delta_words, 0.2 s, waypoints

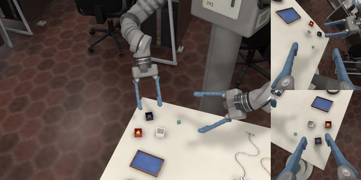R 10 843 765, 10 80 -59, -98 0 -17, 66. L 196 796 673, -75 59 29, -3 -47 88, 124. Camera 924, -4 70 71, 100 6 0

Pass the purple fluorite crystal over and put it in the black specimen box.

R left 3 up 59 away 20 ccw 1 open 26 L right 0 open 1
